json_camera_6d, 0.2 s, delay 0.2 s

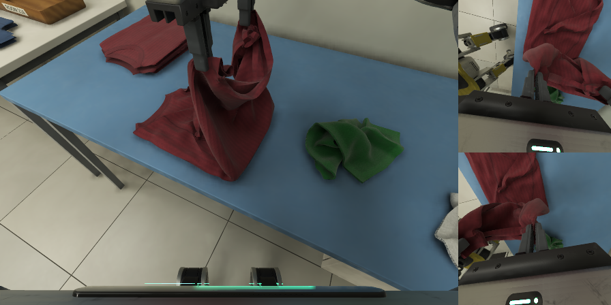R 34 -265 404, 8 59 80, 44 -74 50, 6. L -39 -144 321, 8 59 80, 45 -74 50, 5. Base. Head 0 56. Camera 1261, 0 -56 -83
{"right": {"position": [0.034, -0.265, 0.404], "rotation": [-0.895, -0.313, 0.317, 0.439, -0.745, 0.503], "gripper": 0.006}, "left": {"position": [-0.039, -0.144, 0.321], "rotation": [-0.892, -0.320, 0.321, 0.446, -0.742, 0.500], "gripper": 0.005}, "base": [0.000, 0.000, 0.000], "head": [0.001, 0.979]}

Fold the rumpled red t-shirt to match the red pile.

{"right": {"position": [0.048, -0.264, 0.403], "rotation": [-0.883, -0.334, 0.331, 0.464, -0.734, 0.496], "gripper": 0.007}, "left": {"position": [-0.030, -0.144, 0.321], "rotation": [-0.880, -0.339, 0.333, 0.469, -0.732, 0.494], "gripper": 0.006}, "base": [0.000, 0.000, 0.033], "head": [0.001, 0.978]}
